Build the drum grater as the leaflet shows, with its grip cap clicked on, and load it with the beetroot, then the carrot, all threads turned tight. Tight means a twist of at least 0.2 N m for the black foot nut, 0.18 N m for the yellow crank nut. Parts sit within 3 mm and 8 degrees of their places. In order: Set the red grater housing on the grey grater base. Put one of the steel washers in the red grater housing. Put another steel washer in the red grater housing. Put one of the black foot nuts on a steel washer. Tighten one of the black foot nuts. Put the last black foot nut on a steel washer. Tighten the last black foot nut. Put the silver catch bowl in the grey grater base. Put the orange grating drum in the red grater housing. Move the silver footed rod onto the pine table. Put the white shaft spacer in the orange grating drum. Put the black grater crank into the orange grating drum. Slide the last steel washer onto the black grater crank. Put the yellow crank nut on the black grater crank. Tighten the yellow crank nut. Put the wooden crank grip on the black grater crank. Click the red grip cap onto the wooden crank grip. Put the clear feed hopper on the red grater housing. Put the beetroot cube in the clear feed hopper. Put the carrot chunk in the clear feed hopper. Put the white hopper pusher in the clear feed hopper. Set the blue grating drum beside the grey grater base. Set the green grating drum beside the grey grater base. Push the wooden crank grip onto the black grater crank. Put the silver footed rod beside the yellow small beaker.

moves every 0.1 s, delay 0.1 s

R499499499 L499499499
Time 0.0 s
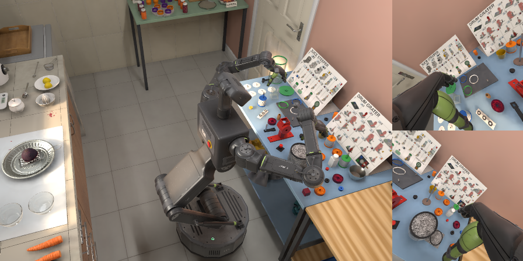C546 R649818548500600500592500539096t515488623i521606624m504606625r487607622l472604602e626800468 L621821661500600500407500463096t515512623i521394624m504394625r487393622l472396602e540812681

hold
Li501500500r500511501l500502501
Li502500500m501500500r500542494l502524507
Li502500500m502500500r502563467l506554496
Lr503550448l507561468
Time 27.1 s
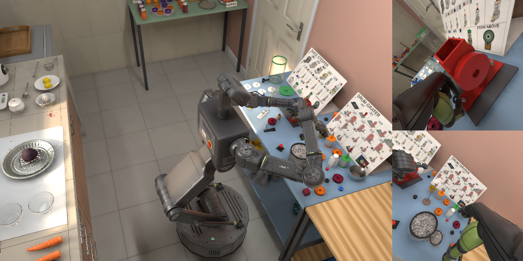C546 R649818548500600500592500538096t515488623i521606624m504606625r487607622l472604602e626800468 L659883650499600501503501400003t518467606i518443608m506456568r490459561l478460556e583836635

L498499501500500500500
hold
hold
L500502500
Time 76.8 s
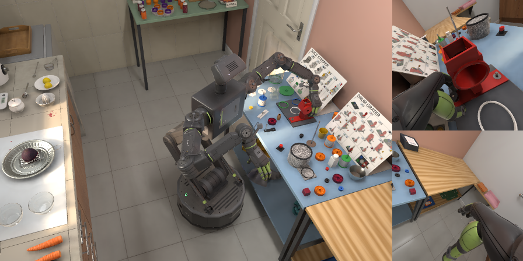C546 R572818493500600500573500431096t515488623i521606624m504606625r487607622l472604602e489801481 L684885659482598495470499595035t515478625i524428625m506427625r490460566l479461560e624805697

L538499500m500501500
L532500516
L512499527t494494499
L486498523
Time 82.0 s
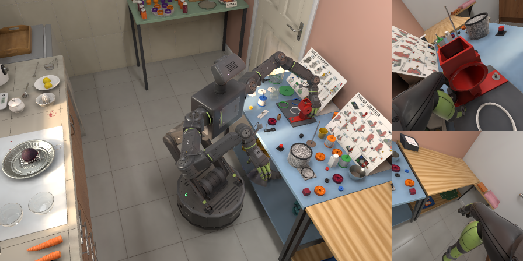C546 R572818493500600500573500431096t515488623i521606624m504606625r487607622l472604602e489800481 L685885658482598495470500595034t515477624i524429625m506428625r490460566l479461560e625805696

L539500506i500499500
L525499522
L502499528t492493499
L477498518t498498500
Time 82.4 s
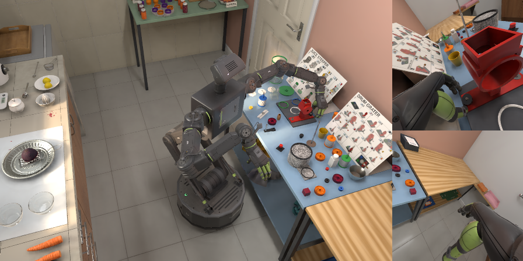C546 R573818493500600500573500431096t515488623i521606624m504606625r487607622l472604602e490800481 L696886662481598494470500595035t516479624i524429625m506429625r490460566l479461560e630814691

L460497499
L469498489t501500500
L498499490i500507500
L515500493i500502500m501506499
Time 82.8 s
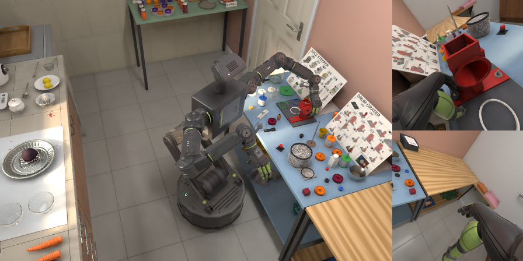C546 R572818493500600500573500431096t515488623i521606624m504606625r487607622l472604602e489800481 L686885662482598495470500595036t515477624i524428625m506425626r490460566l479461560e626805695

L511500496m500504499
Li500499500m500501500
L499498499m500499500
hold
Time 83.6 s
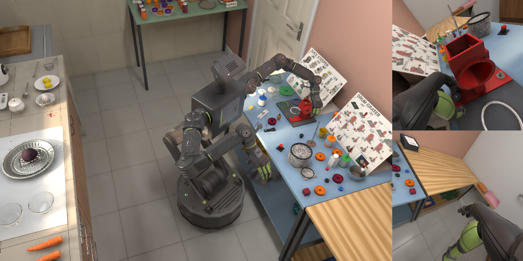C546 R573818493500600500573500431096t515488623i521606624m504606625r487607622l472604602e489800481 L685886662482598495470500595035t515477624i524429625m507425626r490460566l479461560e625802696

L516499479
L535498495
L535499514
L518498527t491494499
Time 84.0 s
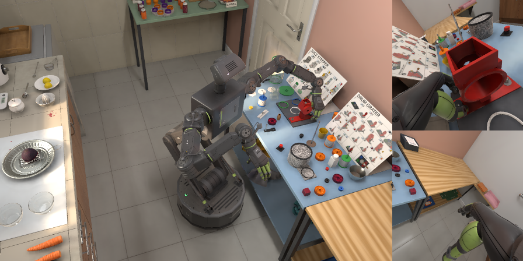C546 R572818493500600500573500431096t515488623i521606624m504606625r487607622l472604602e490800481 L693885658481598495470499595041t521485625i524429625m507428625r490460566l479461560e630815691

L491500526t496495499
L470497510501501499500t499499500
L460497492
L471499479t501500500i501507499
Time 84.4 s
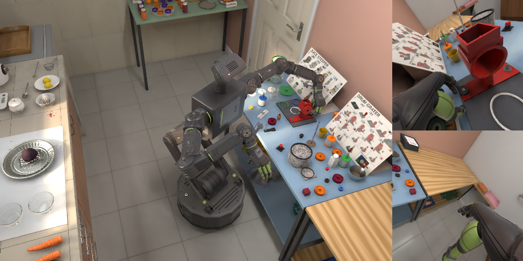C546 R573818493500600500573500431096t515488623i521606624m504606625r487607622l472604602e489800481 L690885664482598495470500595038t514478624i523423626m506427625r490460566l479461560e626803695

L494500472500500501500
L521499482i500501500m500503500
L539500501m500501500
L531500518
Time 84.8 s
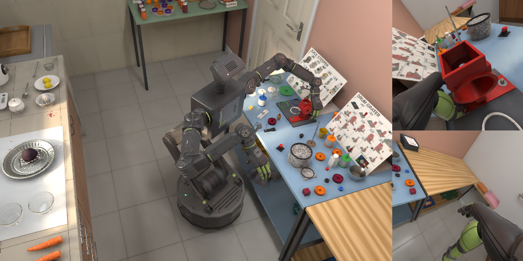C546 R572818493500600500573500431096t515488623i521606624m504606625r487607622l472604602e490800481 L690886657481598495470499596037t522481625i524429625m507429625r490460566l479461560e629813692

L510499529t491492499
L484498522t497497500
L464496503t499499500
L464497490
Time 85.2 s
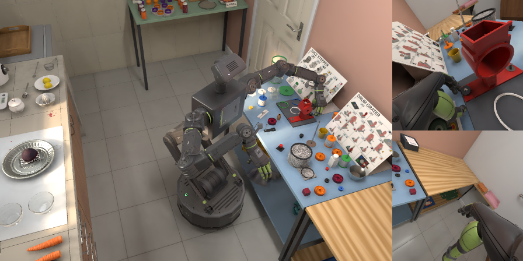C546 R573818493500600500573500431096t515488623i521606624m504606625r487607622l472604602e489800481 L693886665483598495469500595036t514478624i522425626m507429625r490460566l479461560e627806694

L487500488t501500500i501508499
L509500492i500504499
L513500496i500501500m500504499
Li500499500m500501500
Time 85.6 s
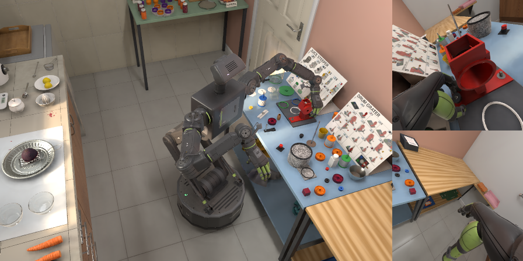C546 R572818493500600500573500431096t515488623i521606624m504606625r487607622l472604602e489800481 L690885661482598495470499595033t515477624i523430625m507428625r490460566l479461560e628808694

hold
hold
Lm500499500
L499499500500499500500
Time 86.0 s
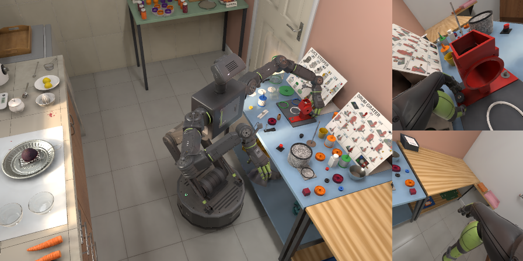C546 R572818493500600500573500431096t515488623i521606624m504606625r487607622l472604602e489800481 L690886661482598495470499595034t515477624i523428625m507429625r490460566l479461560e628808694

L499499500500490500500
L498498500500478500500e489476509
L497498501500470500500
L497499501500468499500e483476512
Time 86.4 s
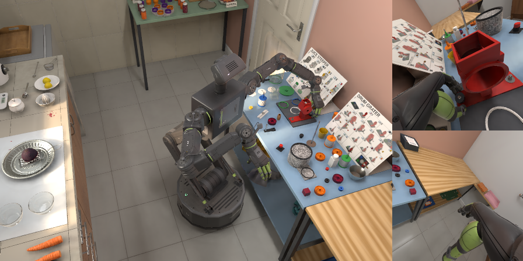C546 R573818493500600500573500431096t515488623i521606624m504606625r487607622l472604602e489801481 L690886661483598491450499587034t515477624i523428625m507429625r490460566l479461560e624800696

L497499502500469500500e483483512
L498498500500470500500e485487510
L499499500500479499500
hold
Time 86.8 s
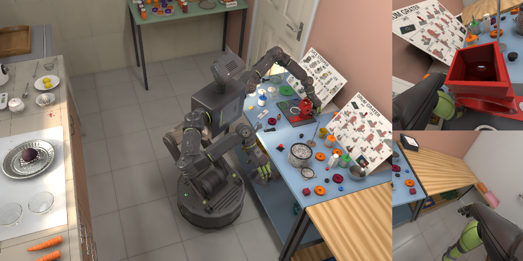C546 R572818493500600500573500431096t515488623i521606624m504606625r487607622l472604602e489800481 L689886661489598485418499557034t515477624i523428625m507429625r490460566l479461560e618793700

hold
hold
Lt500495500i500504500m500504500
L499499499500500500500
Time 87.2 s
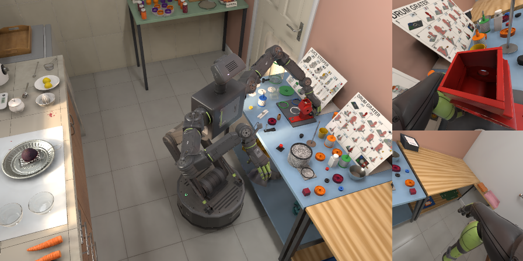C546 R573818493500600500573500431096t515488623i521606624m504606625r487607622l472604602e489800481 L690886661490598485416500554032t515477624i523429625m507429625r490460566l479461560e618793700

Li500504500m500505500
Lt500496500i500504500m500505500
Lt500496500i500504500m500505500
Lt500496500i500504500m500505500
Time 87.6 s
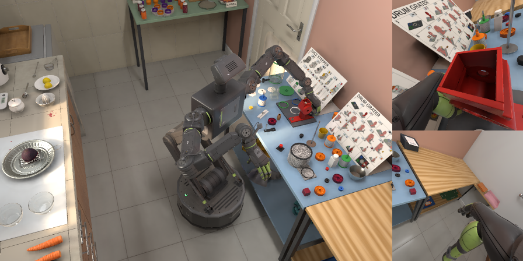C546 R572818493500600500573500431096t515488623i521606624m504606625r487607622l472604602e489800481 L690886661490598484416500554021t515471625i524435625m507435626r490460566l479461560e618793700

L499499500t500497499i500501499m500502499
Lt501484495i499507498m499507497r500500498l500500498
Lt503472489i498513496m499513494r500500497l500500497
Lt504467485i498516494m499516492l501500497
Lt504469486i498516494r500500497l501500497
Lt504468486i498517494m499516493r500500497
Ll500500497
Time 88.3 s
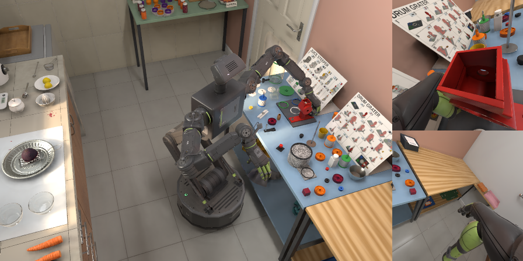C546 R572818493500600500573500431096t515488623i521606624m504606625r487607622l472604602e489800481 L690886661490598484416500554017t515468624i524436625m506437624r490460562l479461556e618793700

Li497517494r500500497
hold
Lt505468486r500499497l500499498
L499499500500504500500e499506502
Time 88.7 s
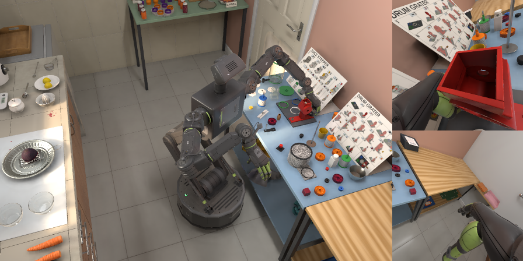C546 R572818493500600500573500431096t515488623i521606624m504606625r487607622l472604602e489800481 L690886661490598484416500554017t514468624i524436625m505437625r491460559l479461554e618793700

L500498499500515500500e500519504
L500498499500524500500r499499499l500499499
L500499499500528500500
L499499499500524501500
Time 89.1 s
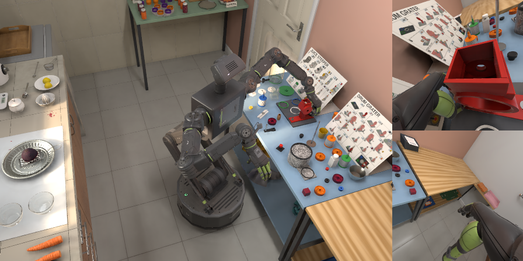C546 R573818493500600500573500431096t515488623i521606624m504606625r487607622l472604602e489800481 L690886661486598487432500573016t518469624i523435625m505439624r490459557l479460552e620801700

L498498499500513501500t499468486i498519494m501512495r500499499l500499499
L497498499500504500500t496472488i498517494m501510496
Lt496469485i497518493m501511495r500498499
Lt495469486
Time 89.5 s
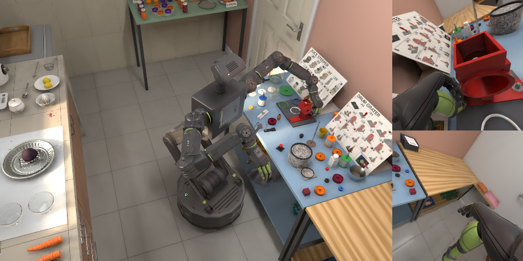C546 R573818493500600500573500431096t515488623i521606624m504606625r487607622l472604602e489800481 L690886661484598490445500583015t521468624i525436625m505440624r490458556l478458551e622804699

L497498498500504501500
L498498498500513501500
L498498498500521500500
L498498498500525500500t494469486
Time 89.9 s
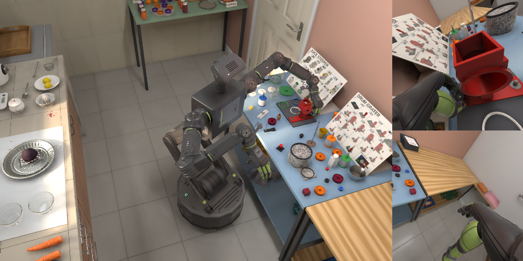C546 R573818493500600500573500431096t515488623i521606624m504606625r487607622l472604602e489801481 L690886661483598492456500590015t520468624i524436625m505440624r490457556l478458551e625807697

L498498498500522501500
L498498499500512501500
L497498499
Lt493469485
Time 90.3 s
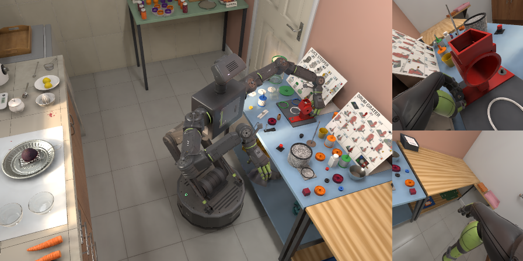C546 R573818493500600500573500431096t515488623i521606624m504606625r487607622l472604602e489801481 L691886661481598496478500598015t520468624i524436625m505440624r490457556l478458551e629811693

hold
L497498499500504500500t492469485
L497498499500512500500
L498498498500519500500
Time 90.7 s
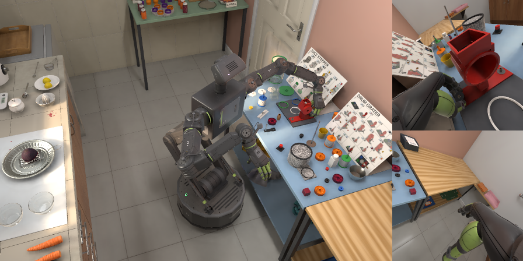C546 R573818493500600500573500431096t515488623i521606624m504606625r487607622l472604602e489800481 L691886661481598497485500599015t518468624i524435625m505439624r490457556l478458551e630813691

L498498498500521500500
L497498498500518501500t492469485
L497498499500510501500
L497498499
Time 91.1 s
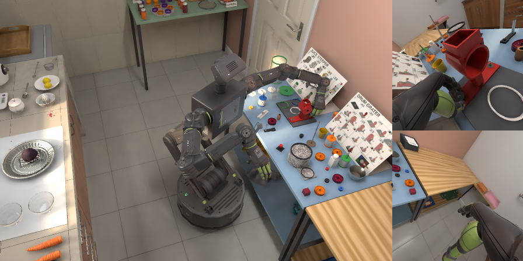C546 R573818493500600500573500431096t515488623i521606624m504606625r487607622l472604602e489801481 L691886661480598501508500600016t518468624i524435625m505440624r490457556l478458551e635818684

Lm501510496
hold
Lt495481493i498512497m501506498
Lt499497499i500502499m500501499
L497498499501502500500t500502500i500498500m500498500
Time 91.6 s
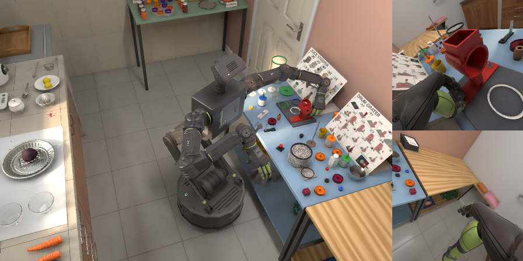C546 R573818493500600500573500431096t515488623i521606624m504606625r487607622l472604602e489800481 L691886661481598502508500600016t518469624i524435625m505440624r490457556l478458551e635818684

Lt499503500i500496500m500496500
Lt498508500i500493500m500491501r500501501l500501501
L497499500500500500500t497508500m501490501r500501502
Li500498500r500502506l500501504
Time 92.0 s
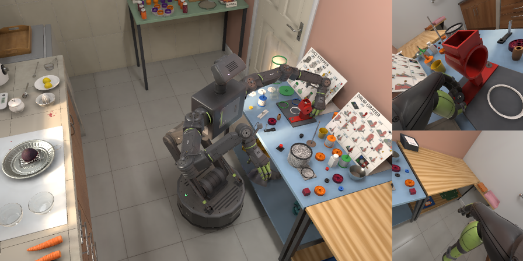C546 R572818493500600500573500431096t515488623i521606624m504606625r487607622l472604602e489800481 L690886660480598503510499600029t518475624i524429625m505433624r490457556l478459551e635818684

Lt498502500m501497501r500501504
Lt499499500m501499501r500502506l501501506
Lr500501505l501500503
Ll500500503
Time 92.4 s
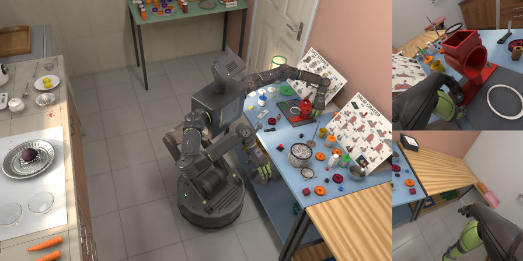C546 R573818493500600500573500431096t515488623i521606624m504606625r487607622l472604602e489800481 L690886661480598502509500600035t515478624i524429625m506428625r490460563l478460557e635818684

Lr500500502l500500502
L499499500500495500500r500500501
L499498501500484500500m500501500
L499498502500475499500l501501501
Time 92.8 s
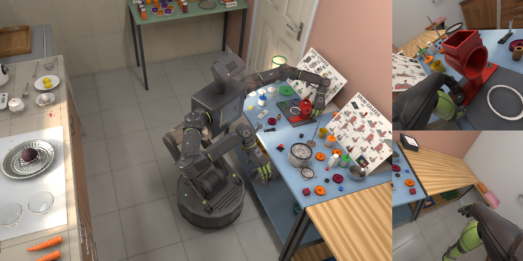C546 R573818493500600500573500431096t515488623i521606624m504606625r487607622l472604602e489800481 L690886660480598501504500600034t515478624i524429625m506428625r490460566l478460559e633816687

L498498502500471499500
L497498501500470500500
L498498501500470500500
L499499501500470500500
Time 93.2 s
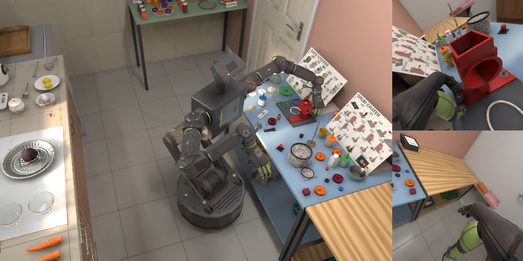C546 R572818493500600500573500431096t515488623i521606624m504606625r487607622l472604602e489800481 L690886661482598493462499593035t515478624i524429625m506427626r490460566l479461560e625806697

L498499502500470499500m500503499
L498499502500470499500m500504499e482482513
L498499503500470500500m500505498
L498498502500475500500m499507498
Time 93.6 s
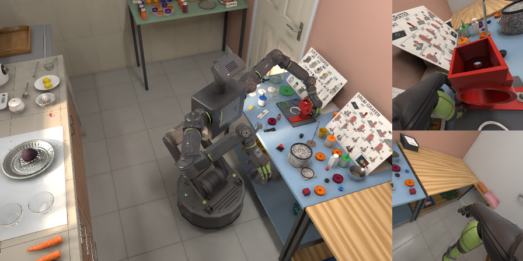C546 R573818493500600500573500431096t515488623i521606624m504606625r487607622l472604602e489800481 L690886660487598486427499568036t515478624i524429625m507424626r490460566l479461560e618798701

L498498501500486499500e493493504
L499498499m500499500
Lm500498501
hold
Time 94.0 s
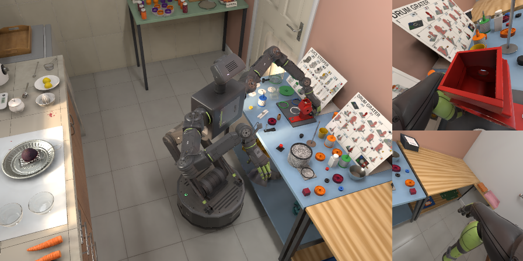C546 R572818493500600500573500431096t515488623i521606624m504606625r487607622l472604602e490800481 L690886661490598484415500553033t515478624i524429625m506430625r490460566l479461560e616796703

Lt500496500i500505500m500504500
L499499499m500505500
Lt500496500i500505500m500505500
Lt500496500i500505500m500505500
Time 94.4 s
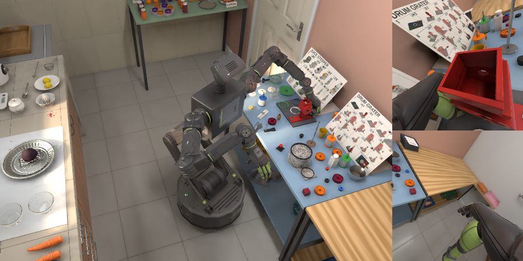C546 R572818493500600500573500431096t515488623i521606624m504606625r487607622l472604602e489800481 L690886661490598484416500554026t516474624i524433625m506433625r490460566l479461560e616796703

Li500505500m500501500
Lt499496500i499500500m500499500
Lt499501500i499501500m500501500
Lt501490497i499506498m500507498r500500499l500500499
Lt502478492i498514496m500513495r500500497l500500497
Lt504467486i498519493m499518492l501500497
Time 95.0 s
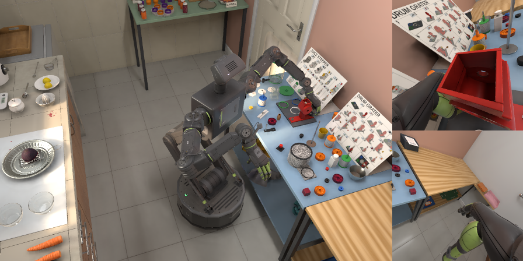C546 R572818493500600500573500431096t515488623i521606624m504606625r487607622l472604602e489800481 L690886661490598484416500554019t515470624i524436625m506435625r490460565l479461559e616797702

Lt503474490i498515495m499514494r500500497
Lt502479492i498512496m500511495r500500497l501499497
hold
Lr500500497l500500498
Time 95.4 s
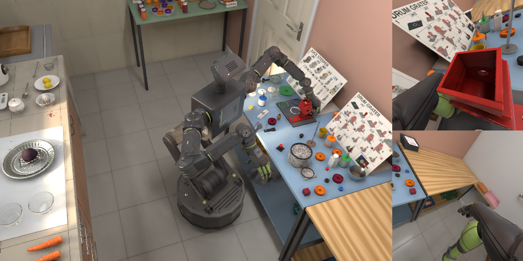C546 R573818493500600500573500431096t515488623i521606624m504606625r487607622l472604602e489800481 L690886661490598484416500554017t515469623i524437625m506436625r490460561l479460555e616797702

Lr500500497l500500498
hold
L499498500500504500500
L500498499500514501500r500499498l500499498
L500498499500522500500t502477492
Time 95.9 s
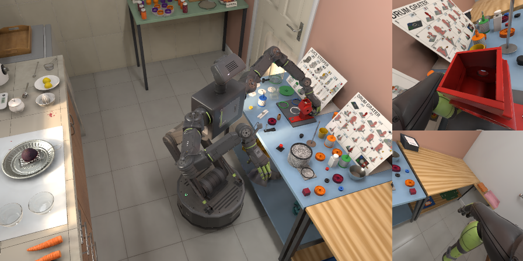C546 R573818493500600500573500431096t515488623i521606624m504606625r487607622l472604602e489800481 L690886661489598485418500558017t516469623i524437625m506436625r490460558l479460553e617799702

L499498499500525500500t501474490i497514495m499513495
L499498499500522500500t500470487i497516494m499514494r499499499l500499499
L499498499500512500500t499469487i497517494m499515494
L498498499500504500500t497470487r499498499
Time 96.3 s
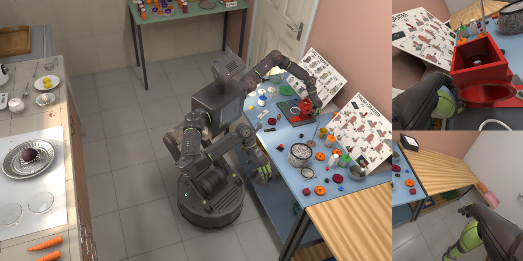C546 R573818493500600500573500431096t515488623i521606624m504606625r487607622l472604602e489800481 L690886661484598489441500581016t520469624i523437625m505438624r490459556l478459551e621804700

hold
hold
L499498499500510500500t496470486m501513494
L499498499500521500500
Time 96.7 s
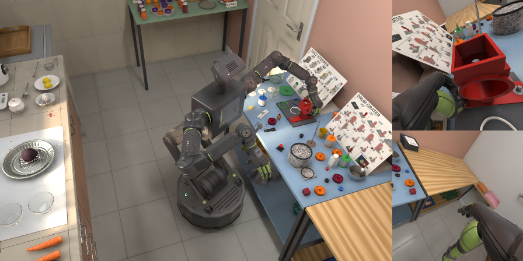C546 R573818493500600500573500431096t515488623i521606624m504606625r487607622l472604602e489800481 L690886661484598489443500582016t520468624i523437625m505438624r490457556l478459551e622805699

L499498499500525500500t494470486
L499498499500523500500
L499498500501515500500
Lt489470487m500511496
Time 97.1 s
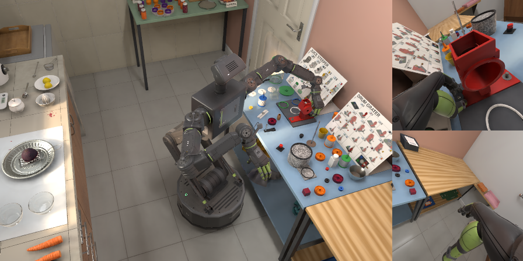C546 R573818493500600500573500431096t515488623i521606624m504606625r487607622l472604602e489800481 L690886660482598495473500596015t523468623i523437625m506439623r490457556l478459551e628810694

L498497501
Lt487470486m500510496
hold
L499498501500502500500t486471486i498516494m501512495
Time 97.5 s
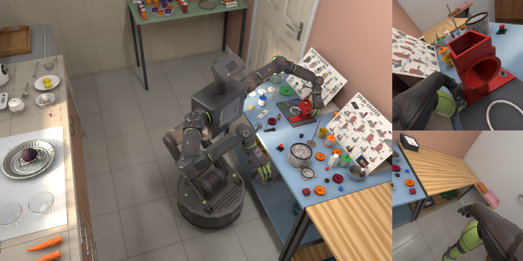C546 R573818493500600500573500431096t515488623i521606624m504606625r487607622l472604602e489800481 L690886660482598496475500597014t522467623i523438625m505438624r490457556l478459551e627810694

L500498500500509500500
L500498500500516500500
L500498500500513500500t486471486i498513495
hold
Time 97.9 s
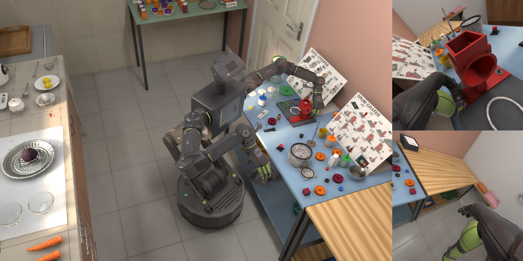C546 R572818493500600500573500431096t515488623i521606624m504606625r487607622l472604602e490800481 L690886660481598498488500599014t522467623i524440625m505437624r490457556l478459551e630813690

hold
hold
hold
Ri501500500r500492501l500499501
Ri502500500m501500500r500462496l502480507
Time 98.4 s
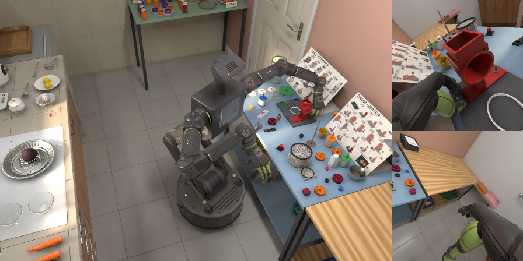C546 R573818493500600500573500431096t515488623i521606624m504606625r487606622l472604602e490800481 L690886660481598498490500599014t522467623i524440625m506437624r490457556l478459551e631813690

Rm502500500r502437471l505448498
Ri502500500m502500500r502447450l507438471
Rr502475452l505460452
Rl502487464
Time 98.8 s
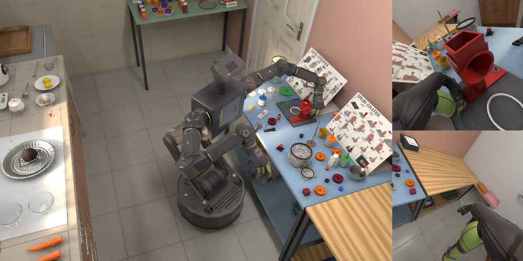C546 R573818493500600500573500431096t515488623i524605624m506606625r489540583l478542588e490800481 L690886660481598498490500599014t522467623i524440625m506437624r490457556l478459551e631813690

Rl500500483
Rr501500498
Rr501500498l500501497 Lt494485495i499506498m500507498
Rr500500499l501501499 Lt499500500i500501500m500501500
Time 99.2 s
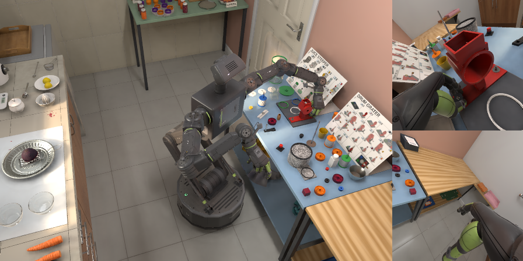C546 R573818493500600500573500431096t515488623i524605624m506606625r490540567l478538561e490800481 L690886660481598498490500599014t522467624i524439625m505437624r490457556l478459551e631813690

Rl501501499 Lt500502500i500498500m500498500
L500498500t499504500i500496500m500496500
Lt496510500i500491500m500490500r500501502l500501501
Lt493511500i500490500m501489500r501503503l500502505
